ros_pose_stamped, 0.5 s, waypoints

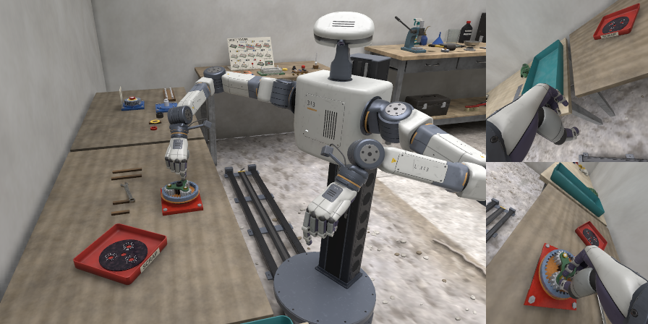R 482 -332 83, 0 0 -100, 69 72 0, 0, tips 15 35 124, 16 56 125, 7 44 66, -10 41 59, -21 41 54. L 494 277 163, 0 0 -100, -99 17 0, 32, tips 15 -14 124, 15 -79 126, 6 -43 74, -9 -40 66, -21 -39 60. Base. Camera 1109 682 705, -61 -67 -44, -74 67 -1
right_pose: {position: {x: 0.4817, y: -0.3319, z: 0.0829}, orientation: {x: 0.373, y: 0.928, z: 0.001, w: 0.001}}
right_gripper: {position: 0.0000}
right_thumb: {thumb_x: 0.0151, thumb_y: 0.0352, thumb_z: 0.1239}
right_index: {index_x: 0.0160, index_y: 0.0561, index_z: 0.1254}
right_middle: {middle_x: 0.0067, middle_y: 0.0441, middle_z: 0.0663}
right_ring: {ring_x: -0.0100, ring_y: 0.0412, ring_z: 0.0593}
right_little: {little_x: -0.0212, little_y: 0.0410, little_z: 0.0536}
left_pose: {position: {x: 0.4940, y: 0.2768, z: 0.1628}, orientation: {x: 0.643, y: -0.765, z: 0.001, w: 0.001}}
left_gripper: {position: 0.0319}
left_thumb: {thumb_x: 0.0146, thumb_y: -0.0143, thumb_z: 0.1244}
left_index: {index_x: 0.0150, index_y: -0.0792, index_z: 0.1256}
left_middle: {middle_x: 0.0060, middle_y: -0.0432, middle_z: 0.0740}
left_ring: {ring_x: -0.0095, ring_y: -0.0402, ring_z: 0.0658}
left_little: {little_x: -0.0211, little_y: -0.0389, little_z: 0.0598}
base: {forward: 0.0000, left: 0.0000, turn_left: 0.000}

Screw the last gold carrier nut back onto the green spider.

right_pose: {position: {x: 0.4809, y: -0.3328, z: 0.0840}, orientation: {x: 0.299, y: 0.954, z: -0.001, w: -0.002}}
right_gripper: {position: 0.0030}
right_thumb: {thumb_x: 0.0151, thumb_y: 0.0323, thumb_z: 0.1238}
right_index: {index_x: 0.0156, index_y: 0.0590, index_z: 0.1251}
right_middle: {middle_x: 0.0066, middle_y: 0.0441, middle_z: 0.0662}
right_ring: {ring_x: -0.0102, ring_y: 0.0408, ring_z: 0.0599}
right_little: {little_x: -0.0207, little_y: 0.0411, little_z: 0.0534}
left_pose: {position: {x: 0.4946, y: 0.2762, z: 0.1627}, orientation: {x: 0.643, y: -0.766, z: 0.000, w: 0.001}}
left_gripper: {position: 0.0321}
left_thumb: {thumb_x: 0.0148, thumb_y: -0.0138, thumb_z: 0.1249}
left_index: {index_x: 0.0150, index_y: -0.0794, index_z: 0.1257}
left_middle: {middle_x: 0.0060, middle_y: -0.0433, middle_z: 0.0740}
left_ring: {ring_x: -0.0095, ring_y: -0.0404, ring_z: 0.0657}
left_little: {little_x: -0.0209, little_y: -0.0389, little_z: 0.0599}
base: {forward: -0.0001, left: 0.0000, turn_left: 0.000}
